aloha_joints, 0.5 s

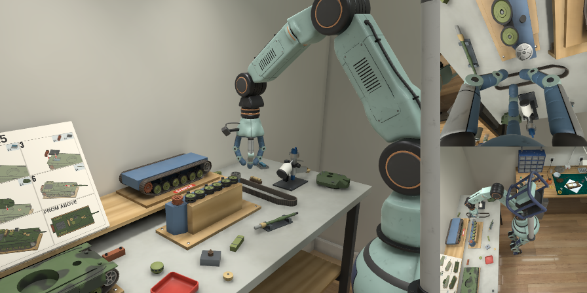R joints 16 20 101 3 51 39, 453 -134 154, -1 1 -100, 55 -84 -1, 24, tips 0 -20 147, 17 10 147, -17 10 147. Torso joints 277. Base. Camera -70 825 530, 53 -80 -28, -83 -55 0
[0.287, 0.357, 1.770, 0.054, 0.898, 0.673, 0.17, 0.000, -0.020, 0.147, 0.017, 0.010, 0.147, -0.017, 0.010, 0.147, 0.277, 0.000, 0.000, 0.000]

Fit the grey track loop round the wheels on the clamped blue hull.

[0.449, 0.385, 1.749, 0.074, 0.897, 0.871, 0.17, 0.000, -0.020, 0.147, 0.018, 0.010, 0.147, -0.017, 0.010, 0.147, 0.277, 0.000, 0.000, 0.000]
